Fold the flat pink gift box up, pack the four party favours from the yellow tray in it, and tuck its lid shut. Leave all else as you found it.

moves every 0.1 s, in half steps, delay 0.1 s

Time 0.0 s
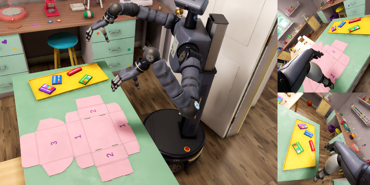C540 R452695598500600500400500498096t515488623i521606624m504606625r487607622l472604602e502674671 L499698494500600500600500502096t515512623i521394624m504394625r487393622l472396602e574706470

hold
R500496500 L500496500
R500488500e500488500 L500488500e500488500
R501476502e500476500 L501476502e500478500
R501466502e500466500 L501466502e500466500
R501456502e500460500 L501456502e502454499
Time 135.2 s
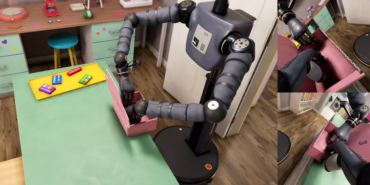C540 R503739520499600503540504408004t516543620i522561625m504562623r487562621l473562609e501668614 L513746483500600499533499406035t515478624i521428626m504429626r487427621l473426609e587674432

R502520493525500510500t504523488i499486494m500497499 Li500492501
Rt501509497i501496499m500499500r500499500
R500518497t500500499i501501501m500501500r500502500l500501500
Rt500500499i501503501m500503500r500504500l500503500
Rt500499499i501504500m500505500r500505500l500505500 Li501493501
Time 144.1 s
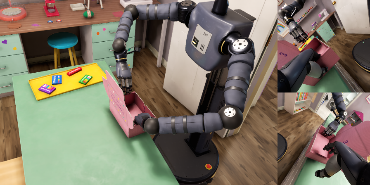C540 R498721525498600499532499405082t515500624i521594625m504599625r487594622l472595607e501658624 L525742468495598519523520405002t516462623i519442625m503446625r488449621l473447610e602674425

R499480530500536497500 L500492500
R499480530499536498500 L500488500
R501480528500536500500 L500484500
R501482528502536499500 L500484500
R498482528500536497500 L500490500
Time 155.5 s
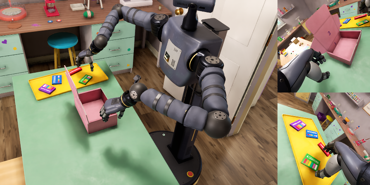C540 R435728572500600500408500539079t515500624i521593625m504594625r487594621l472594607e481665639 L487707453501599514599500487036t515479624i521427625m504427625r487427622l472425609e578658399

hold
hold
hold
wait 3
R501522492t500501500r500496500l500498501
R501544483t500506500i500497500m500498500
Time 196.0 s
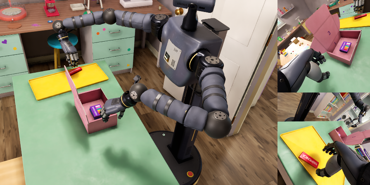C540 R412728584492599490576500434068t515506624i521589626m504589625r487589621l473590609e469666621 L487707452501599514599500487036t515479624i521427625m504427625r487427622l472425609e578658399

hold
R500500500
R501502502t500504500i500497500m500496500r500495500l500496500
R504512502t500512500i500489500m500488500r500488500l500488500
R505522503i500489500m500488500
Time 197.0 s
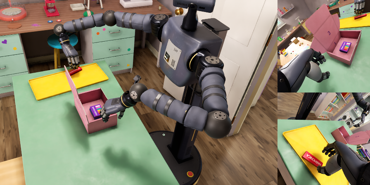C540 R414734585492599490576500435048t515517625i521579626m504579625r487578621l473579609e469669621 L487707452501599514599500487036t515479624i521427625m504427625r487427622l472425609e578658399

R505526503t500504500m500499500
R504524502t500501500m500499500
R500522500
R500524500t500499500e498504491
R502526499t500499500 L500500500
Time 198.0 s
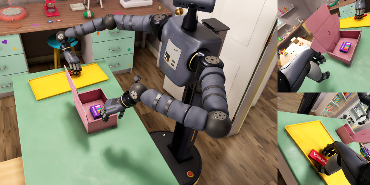C540 R415746586492599490575499434043t515518625i521576625m504576625r487577621l473579609e469674619 L487707453501599514599500487036t515479624i521427625m504427625r487427622l472425609e578658399

Rt500505500i500495500m500495500r500495500
Rt500505500i500495500m500495500r500495500l500495500
Rt500505500i500495500m500495500r500495500l500495500
Rt500505500i500495500m500495500r500495500l500495500
Rt500505500i500494500m500495500r500495500l500495500
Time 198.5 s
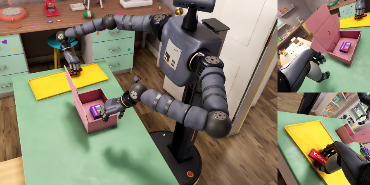C540 R415746585492599490575499434031t515524625i521571626m504569625r487571621l473572609e469674619 L487707453501599514599500487036t515479624i521427625m504427625r487427622l472425609e578658399

Rt500505500i500494500m500495500r500495500l500495500
R500502500t500500499i500494500m500499500r500495500l500495500
Rt500503499i500498499m500499499r500494500l500495500
Rt500508498i500497499m500499499
Rt501514497i500496498m500497499r501499500
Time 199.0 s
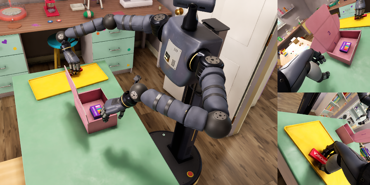C540 R415746585492599490575499434026t515525625i521566626m504566625r487564622l473564609e469674619 L487707452501599514599500487036t515479624i521427625m504427625r487427622l472425609e578658399

Rt500515496i500495498r501498499
Rt500513497
Ri500494499r500498499
Rm500497499
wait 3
R500498500
R500486500
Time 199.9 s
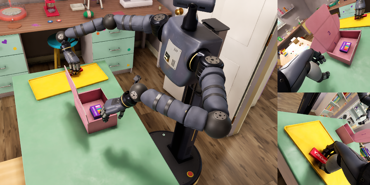C540 R415746585492599490575499434024t516527624i521566625m504566625r487564622l473563609e469674619 L487707452501599514599500487036t515479624i521427625m504427625r487427622l472425609e578658399

R500472500
R500464500
R500466500
R500480500
R500492500
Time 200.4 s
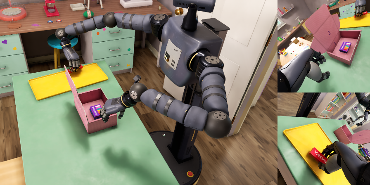C540 R415740585492599490575500434024t516527624i521567626m504566625r487564622l473563609e470671621 L487707453501599514599500487036t515479624i521427625m504427625r487427622l472425609e578658399

hold
hold
R500492500t498512497
R503482497
R511472482500504500500
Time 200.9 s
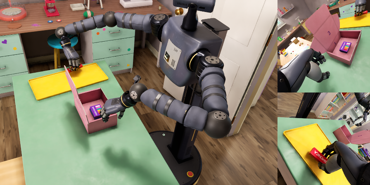C540 R415738586492599490575499434024t516527624i521567626m504566625r487564622l473563609e470671622 L487707453501599514599500487036t515479624i521427625m504427625r487427622l472425609e578658399

R519466464500510500500
R532466443500514500500e512478529
R539470426500518500500
R545474418500520500500
R545474415500520500500
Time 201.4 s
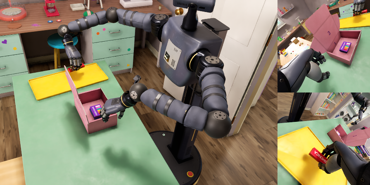C540 R421730574491599492568500427024t515527624i521566625m504566625r487565622l473563609e473666628 L487707453501599514599500487036t515479624i521427625m504427625r487427622l472425609e578658399

R545474415500520500500
R547474417497520500500e501486504
R551474418497518500500
R553474421500516500500
R555478423500512500500
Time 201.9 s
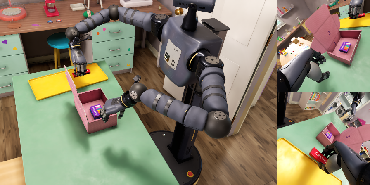C540 R433724551489599493554500416024t515527624i521566625m504566625r487565622l473563609e474663630 L487707453501599514599500487036t515479624i521427625m504427625r487427622l472425609e578658399

R556482421499510498500
R552486420499508498500e481492469
R547492417e476488460
R543500412
R540504409
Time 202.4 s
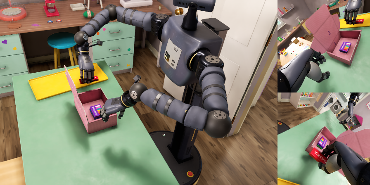C540 R447719530489599494547500411024t515527624i521566625m504566625r487565622l473563609e470661623 L487707453501599513599500487036t515479624i521427625m504427625r487427622l472425609e578657399

R538504410
R538504410e475498432
R537504415e478496429
R535502421e482494434
R528504441
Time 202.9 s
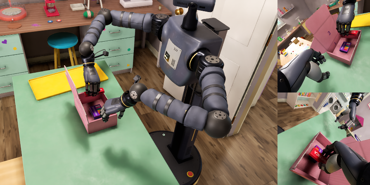C540 R458720505490599494547500412024t515527624i521566625m504566625r487565622l473563609e462661605 L487707452501599513599500487036t515479624i521427625m504427625r487427622l472425609e578657399

R515500460
R505498482
R503500497
hold
Rt500511497m500496498
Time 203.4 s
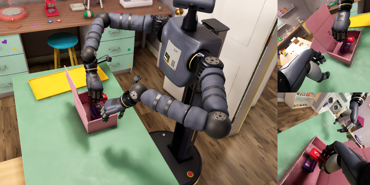C540 R462721496489599494547500412024t515527624i521566625m504566625r487565622l473563609e460661596 L487707453501599514599500487036t515479624i521427625m504427625r487427622l472425609e578658399

R500502500
R499516498
R496534498
R490554498
R489564496
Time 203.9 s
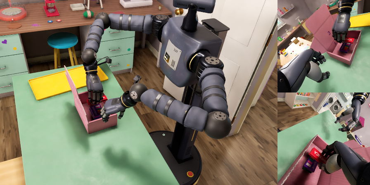C540 R461724496489599494547500412024t516527624i521566625m504566625r487564622l473563609e461663596 L487707452501599514599500487036t515479624i521427625m504427625r487427622l472425609e578658399

R492556497
R496540498e502516493
R500524500e500504494
R501514502t499509498i500495499m500497499r500498499
R500508500t500503500i500498500m500499500r500499500
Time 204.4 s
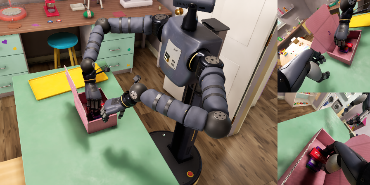C540 R460737495490599494547500412024t516527624i521566625m504566625r487564622l473563609e461669594 L487707452501599514599500487036t515479624i521427625m504427625r487427622l472425609e578658399

Rt500499500i500501500m500501500r500501500l500501500
Rt500498500i500503500m500502500r500503500l500503500
Rt500497500i500505500m500504500r500504500l500504500
Rt500496500i500506500m500505500r500505500l500505500
Rt500493499i500510500m500507500r500509500l500512500
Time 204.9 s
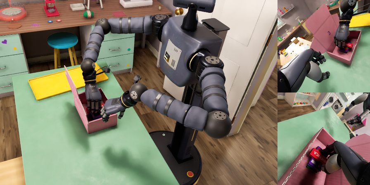C540 R460738495489599494547500412029t515524625i521567625m504568625r487567621l473566609e461670593 L487707453501599514599500487036t515479624i521427625m504427625r487427622l472425609e578658399

Ri500510500
Rt500496500i500508501
Rt500500501i500506500
hold
R500500500t500501500i500503500
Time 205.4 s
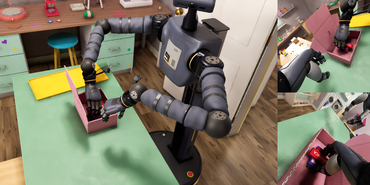C540 R459738495490599494547500412043t515517624i521577625m504574625r487576622l473577609e461670594 L487707453501599514599500487036t515479624i521427625m504427625r487427622l472425609e578658399

R500496500t500501500
R500494500i500497501
R500492500t500504499i500499500
R501482502t500508499i500497500m500499500
R501470502t500499500i500497500m500501501
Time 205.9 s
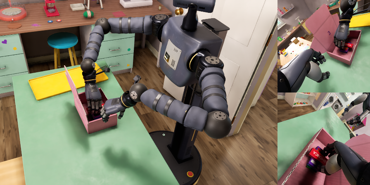C540 R459737495489599494547500412042t515519624i521578626m504575625r487576622l473577609e461669594 L487707452501599514599500487036t515479624i521427625m504427625r487427622l472425609e578658399

R503450503
R499436508t500499500i500496500m500497500r500496500l499497500
R493442525500500497500t500503500i500499500m500499500
R484458543500500494500t500508499i500497499m500498499
R473476561502500490500t500501500i500498500m500499500l500499500e510494547
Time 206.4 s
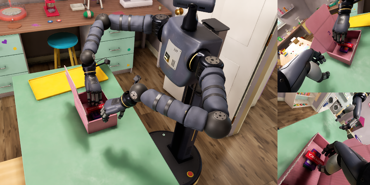C540 R459724498490599494547500411037t515521624i521574626m504573625r487573622l472575609e461664598 L487707452501599514599500487036t515479624i521427625m504427625r487427622l472425609e578658399

R465490573502500487500t500503500i500496500m500497500e513496555
R462498576501500489500t500499500i500500501m501500500
R466500570501500489500t500498500m500499500
R475500554501500492500i500501500
R485500534500500494500
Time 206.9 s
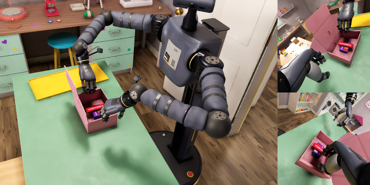C540 R451721516500600495546496411033t515524624i521572626m504572625r487572621l472575609e465664611 L487707453501599514599500487036t515479624i521427625m504427625r487427622l472425609e578658399

R493500517
hold
hold
hold
R500512500 L493488504499498498500
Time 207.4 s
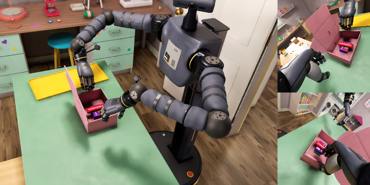C540 R449721521502600495546494411034t515522624i521572626m504571625r487572621l472574609e466665614 L487707452501599514599500487036t515479624i521427625m504427625r487427622l472425609e578658399

R500522500 L483472505496494498500
R496520498499494498500 L470450508493488498500
R493514498497488497500 L458432510492484497500
R494528500493486495500 L452422512492482497500
R496548501489484494500e499530487 L448418514489480496500e430448524
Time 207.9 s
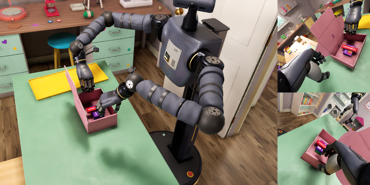C540 R449725520503600494550493414034t515522624i521572626m504571625r487572621l472574609e465667613 L481698454502600510600498495036t515479624i521427625m504427625r487427622l472425609e570653401

R498562504488486492500e501536486 L447418515489480496500e430442532
R501566504488488492500 L445424519490482498500e428446539
R503556503491490492500 L442438525493482495500e429454544
R501538502493494495500t500503500i500495500m500496500r500496500l500495500 L437452531496484495500
R500520500496498498500t500504500i500494500m500495500r500495500 L431468539498486494500
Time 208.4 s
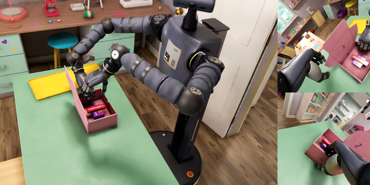C540 R449740521512598485559481422034t515522624i521572626m504571625r487572621l472574609e466677609 L466677458505600502599495513036t515479624i521427625m504427625r487427622l472425609e551640410

R500506500i500494500m500495500r500495500l500495500 L426476543500488494500
Rt500503501i500494500m500495500r500495500l500495500 L423480546500488494500
Rt500503501i500494500m500495500r500495500l500495500 L426484546500488494500
Rt500504500i500494500m500495500r500495500l500495500 L435490541502488496500
Rt500506500i500494500m500495500r500495500l500495500 L445498535500490497500e455490561
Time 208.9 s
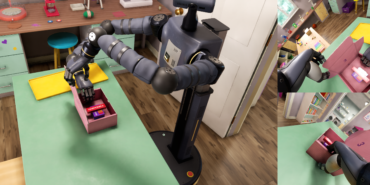C540 R449742521513598483560479422021t515527625i521563626m504564625r487564622l472567609e466679608 L447671470511599503596489525036t515479624i521427625m504427625r487427622l472425609e530634428

Rt500506500i500494500m500495500r500495500l500495500 L466516525502492499500
Rt500505500i500499499m500495500r500495500l500495500 L485532513500496500500
Rt500505500i500500499m500495500r500495500l500495500 L497544505
Rt500506500m500495500r500495500l500495500 L503544503
Rt500501500m500494500r500495500l500495500 L504536502
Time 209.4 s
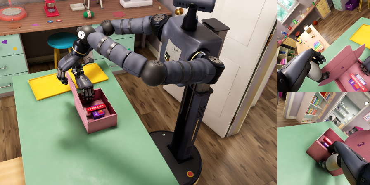C540 R449742521512598483560479422009t515534625i521559626m504556626r487557622l472559609e466679608 L439676476513599504594486530036t515479624i521427625m504427625r487427622l472425609e523636437

Rt501512496i499493498m501497498 L504524502
Rt502524489i499487495m501494496
Rt504534483i499483493m501491494r501495498
Rt503532484r501494498
Ri499483493m500490495r501494497l500499500 Lt500495500i500504500m500504500r500505500l500504500
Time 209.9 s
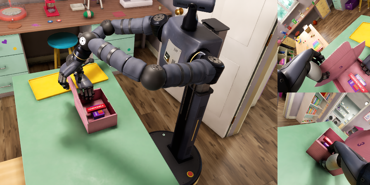C540 R449742521512598483560479422003t516538624i521557625m504555625r487553622l472554609e466679608 L439682476513599504594487530036t515479624i521427625m504427625r487427622l472425609e523638435

L503500500
Lt500495500i500504500m500505500r500505500l500504500
Lt500496500i500504500m500504500r500505500l500505500
Lt500496500i500504500m500504500r500505500l500505500
Lt500496500i500504500m500504500r500505500l500505500
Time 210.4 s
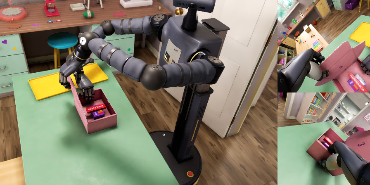C540 R449742521513598484560479423003t516538624i520557625m503555625r487552622l472553609e466679608 L439682476513599504594487530024t515473624i521433625m504433625r487434622l472431610e523638435

Lt500496500i500505500m500504500r500505500l500506500
Lt499496500i500504500m500504500r500505500l500506500
Lt499496500i500505500m500505500r500505500l500506500
Lt500496500i500505500m500505500r500505500l500506500
Lt500496500i500505500m500505500r500505500l500506500
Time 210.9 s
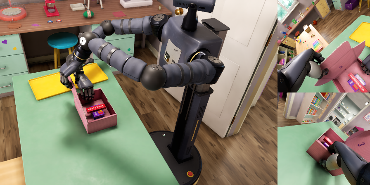C540 R449742521513598484560479423003t516538624i520557625m503555625r487552622l472553609e466679608 L439682476513599504594487530012t515467624i521439625m504440625r487442622l472440610e523638435

Lt500495500i500505500m500505500r500506500l500506500
Rt502530486 Lt500495500i500505500m500505500r500505500
Lt500495500i500505500m500505500
Lt500498500i500502500m500502500r500502500l500502500
Lt501488495i499507497m500502498r500502500
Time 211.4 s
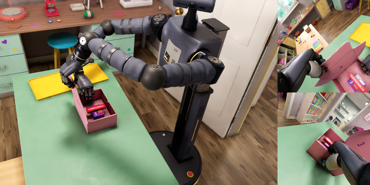C540 R449742521513598484560479423003t516538624i520557625m503555625r487552622l472553609e466679608 L439682476513599504594487530000t515462625i521445626m504447625r487449622l472447610e523638435

Lt503476489i499513494m500504497
Lt504468483i499518491m500507496
Lr501505498
Li500519491m501508496r501506497l500501500
Lt504471485
hold
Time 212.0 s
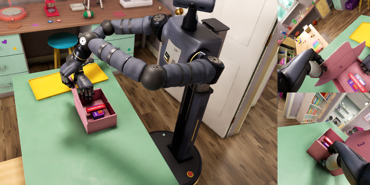C540 R449742521512598483560479423003t515538624i520557625m503555625r487552622l472553609e466679608 L439682476513599504595487530000t515458623i517446625m504447624r487450622l472448610e523638435

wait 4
R501504502t501530486
R501510502
R501512502500500500500 L503498500497498508500
R501512502m502489494 L510498502493496522500
L515498505491496532500
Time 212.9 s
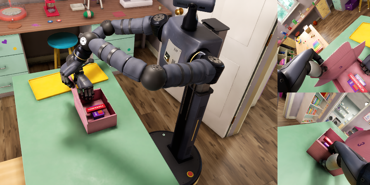C540 R449743521512598483560479423003t515538624i520557625m503555625r487552622l472553609e466679608 L440682477510599503595489530000t514459623i516446625m504447624r487450622l472449610e523638435

L518498508488496535500e526490472
L518500508488496535500t503471485i503519491e521490479
L519504507488496535500e517494483
L521506508488494535500l500502499
L522510510488494535500i500518492
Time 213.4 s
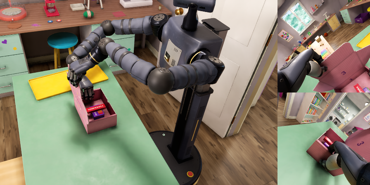C540 R448743521512598483560479423003t515538624i520557625m505555625r487552622l472553609e466679608 L443681478479597493592522532000t515459623i520446625m505447625r487450622l472448610e529637428

L519516510488496535500
L515522508487496533500
L512532505487494533500
L510540505489494533500e481530514
L507550502488494532500t505470484r502506497
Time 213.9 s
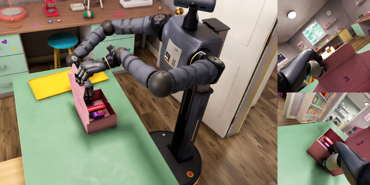C540 R449743521512598483560479423003t515538624i520557625m505555625r487552622l472553609e466679608 L447682480449583480578555530000t514458623i519446625m505447625r487448622l472447610e529640427

L503558500488494532500
L499556498488494532500
L496550498490494530500r501505498l499500500
L492548497490496525500l501500500e476540527
L490548495492498521500e482542521
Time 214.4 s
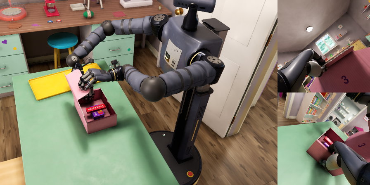C540 R449743521512598483560479423003t515538624i520557625m505555625r487552622l472553609e466679608 L448690481426560468555580524000t515459624i519446625m505446625r487448622l472450609e523650432

L489548494493498517500e488554511
Re501504502 L489546494495498510500e495558507
L492542497500498503500t502484493i501510496m500506498r501503499l500501500e497542505
L496536498502498496500t500501500i500501500m500501500r500501500l500501500e498528504
Lt500502500i499500500m500500499r500500499l500499500
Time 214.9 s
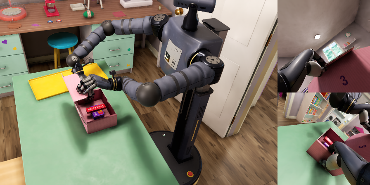C540 R449743521512598483560479423003t515538624i520557625m505555625r487552622l472553609e466679608 L446695479417542462538591517000t514458623i519444626m505443625r487445623l473449609e520660436

Lt500502500i499499499m500499499r500499499l501498500
Lt500501500i499499499m500499499r500498499l500495500
Lt500506499i500495498m500496499r500496498l499489500
Lt501517499i501486498m500488499r500484499l499480500
Lt501516500i502485498m500485499r500483499l499485500
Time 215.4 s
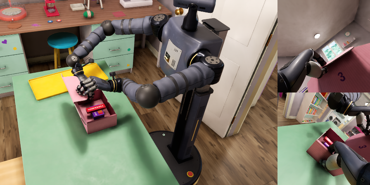C540 R449743521512598483560479423003t515538624i520557625m505555625r487552622l472553609e466679608 L446697480418544463540590518011t514464624i518438626m504438625r487440622l473444609e520661436

Lt500510501i502487499m500486500r501485499l500491500
Lt500503501i503494500m500492500r502492499l500494500
R501508502t500515494i500491497m500494497r501497499 Li502499500r501499500l500495500
R501502502t500499500i500499500m500499500r500499500 L496504498i501504501m500503501r500504501l500496500
R501498502t500499500i500501500m500501500r500502500l500502500 L499500498502500496500i500506501m500505501r499505501
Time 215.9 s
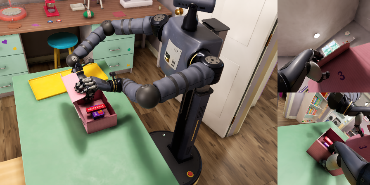C540 R449743521512598483560479423004t515538624i520557625m505555625r487552622l472553609e466679608 L446698480419545463541590519044t515479624i522421624m504420625r488421621l472425609e520662436

Rt500498500i500503500m500503500r500503500l500503500 L503494497503500492500i499507501m500506501r499505500
Rt500497500i500504500m500504500r500505500l500505500 L506494498503500492500i499507501m500505500r500504500l500501500
Rt500492500i500508500m500509500r500511500l499511500 Li499506500r500503500
Rt500486500i501516499m500515499r500516500l500517500 Lm499503500r500501500
Ri501512500r501513500 Li500504499m499502499
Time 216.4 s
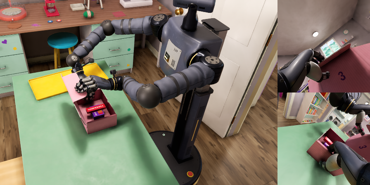C540 R449742521512598483560479423014t515532624i520563625m504560626r487559622l472559609e466679608 L447697480420548464544587520038t515479625i521427626m504426626r487427622l473424609e521660434

Rt500493500i501505500r501509500l501510500 Li500504499r500499500
Rm500502500 L500504497
hold
R500500497
hold
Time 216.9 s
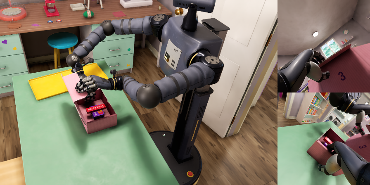C540 R449742521512598483560479423037t515521624i521573625m504573625r488573622l472575609e466679608 L447697480420548464544587520036t515479625i521428625m503427625r487427622l473425609e521660434

Li500502500m501500500
hold
hold
L509490495507498486500
L519476491513498473500i499502499m500499500
R500488500501502502500 L527472485516500470500e529460464
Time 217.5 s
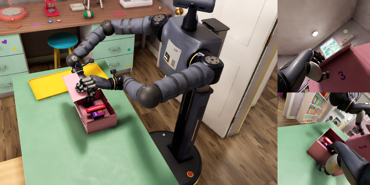C540 R449742521512598483560479423037t515521624i521573625m504573625r488573622l472575609e466679608 L447696480422552465547585522037t515479625i522428626m504427625r487427622l473425609e522659433

R503474500505506503500 L528476478520504472500m499500500
R503454500510510505500 L528482468523508475500
R504440502512514508500 L527490461526510475500m500501500
R503432503512520508500 L526492456527512476500i500502500
R502438509512524505500 L526492456527512476500e579478444
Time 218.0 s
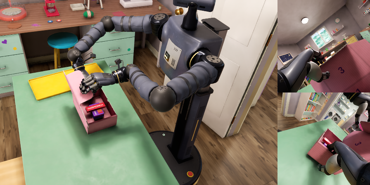C540 R449733521508599489555486418037t515521624i521573625m504573625r488573622l472575609e466673612 L455691474437575480568565533037t515479625i521427625m504427625r487427622l473425609e534651420

R498452515510528499500e507462529 L524494458526512478500e580476451
R494464524509532495500 L523494459528512478500
R493470528508534493500 L518496457528512478500
R493474528506536492500 L512500453528512481500i499502500
R493476528506536492500l500498500 L505506448530508482500i500501501
